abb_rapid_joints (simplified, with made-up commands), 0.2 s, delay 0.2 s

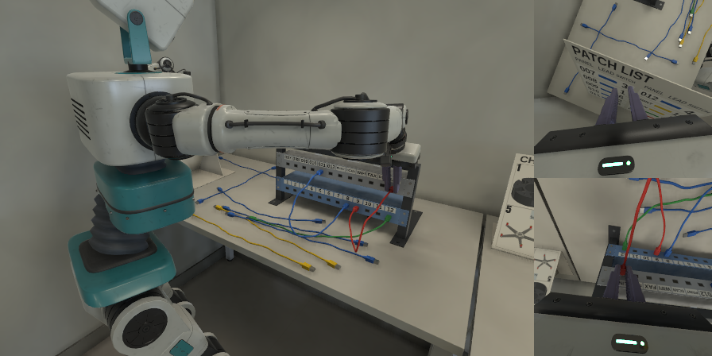R joints 95 55 -100 80 -92 56 11, 646 -345 181, 48 13 -87, -26 97 0, 13. L joints 139 90 -121 87 -77 94 135, 413 525 269, 24 -24 -94, -70 -71 0, 23. Torso joints 344. Base. Camera -151 -754 530, 58 73 -36, 78 -62 0
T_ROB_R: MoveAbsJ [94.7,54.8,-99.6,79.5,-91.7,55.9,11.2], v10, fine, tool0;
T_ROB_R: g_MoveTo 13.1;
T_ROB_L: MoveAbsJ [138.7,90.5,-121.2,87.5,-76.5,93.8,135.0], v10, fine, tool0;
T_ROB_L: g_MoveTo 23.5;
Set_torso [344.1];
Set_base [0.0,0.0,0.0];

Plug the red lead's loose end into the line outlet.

T_ROB_R: MoveAbsJ [94.1,52.9,-99.2,76.9,-91.4,55.1,10.4], v60, fine, tool0;
T_ROB_R: g_MoveTo 0.2;
T_ROB_L: MoveAbsJ [138.5,90.2,-121.4,87.1,-76.3,93.6,134.9], v10, fine, tool0;
Set_base [0.1,0.0,0.0];
